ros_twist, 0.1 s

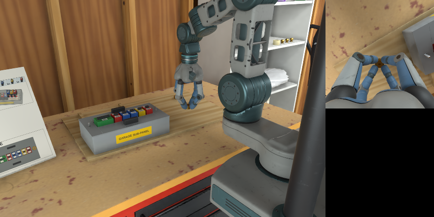R 481 -23 87, 1 0 -100, 98 18 1, 19, tips 0 -19 157, 18 0 157, 0 19 157, -20 0 157. Base. Camera -246 622 476, 75 -54 -39, -59 -81 -1

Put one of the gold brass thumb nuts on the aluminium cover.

twist: {linear: {x: 0.029, y: 0.082, z: 0.149}, angular: {x: 0.01, y: 0.07, z: 0.34}}
gripper: {position: 0.004}
thumb: {thumb_x: 0.000, thumb_y: 0.000, thumb_z: 0.000}
index: {index_x: 0.000, index_y: 0.000, index_z: 0.000}
middle: {middle_x: 0.000, middle_y: 0.000, middle_z: 0.000}
ring: {ring_x: 0.000, ring_y: 0.000, ring_z: 0.000}
cmd_vel: {linear: {x: 0.000, y: 0.000}, angular: {z: 0.00}}
